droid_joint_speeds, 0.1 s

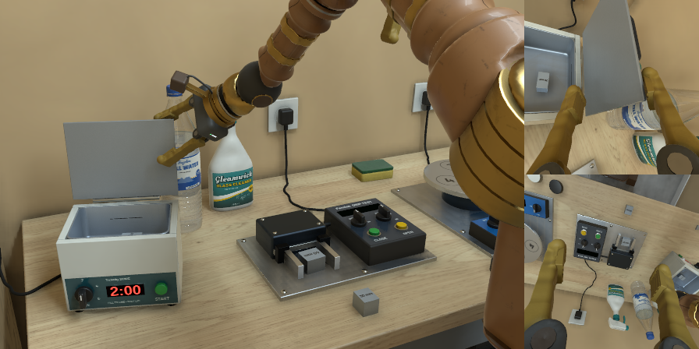R joints 150 -9 45 75 -16 -78 47, 429 45 1360, 0 0 -100, 0 100 0, 100. L joints 120 -8 -13 80 -90 -27 2, 676 378 1162, 59 61 -54, 75 -15 65, 69. Torso joints 576. Camera -228 579 1483, 85 -36 -39, -39 -92 0

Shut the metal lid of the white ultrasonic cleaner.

[-0.02, -0.01, 0.00, -0.03, 0.00, -0.01, -0.01, 0.00, 0.11, 0.08, 0.15, 0.66, -1.26, -0.59, 1.91, 0.69, -0.001]
